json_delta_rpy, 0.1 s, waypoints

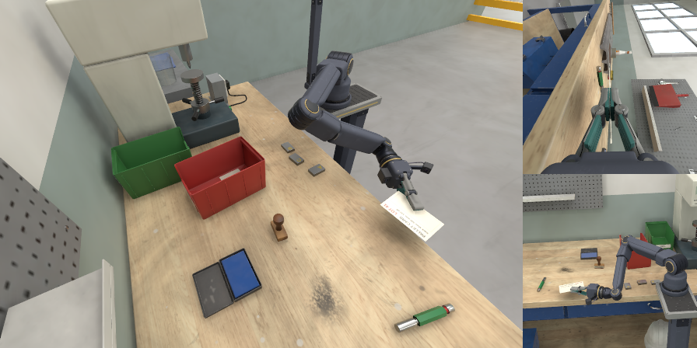R 219 489 69, 38 92 -8, 3 7 100, 0. Camera 710 666 596, -26 -65 -71, -90 44 -7

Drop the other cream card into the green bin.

{"arm": {"position": {"x": 12.8, "y": -1.9, "z": 49.4}, "rotation": {"roll": -1.6, "pitch": 1.5, "yaw": 1.2}}}
